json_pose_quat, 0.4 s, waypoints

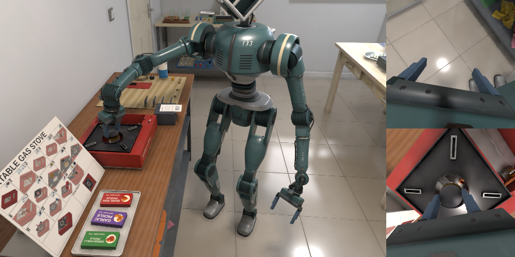R 590 -350 918, -1 -21 -98, -100 4 0, 52. L 224 370 468, 51 -17 -84, -35 -94 -2, 110. Base. Camera 1318 547 1618, -71 -46 -53, -54 84 -1
{"right": {"position": [0.590, -0.350, 0.918], "rotation": [0.077, 0.687, -0.719, 0.076], "gripper": 0.052}, "left": {"position": [0.224, 0.370, 0.468], "rotation": [0.038, 0.945, -0.172, 0.276], "gripper": 0.110}, "base": [0.000, 0.000, 0.000]}

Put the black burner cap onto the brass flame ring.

{"right": {"position": [0.588, -0.350, 0.917], "rotation": [0.084, 0.686, -0.718, 0.080], "gripper": 0.043}, "left": {"position": [0.224, 0.370, 0.467]}}
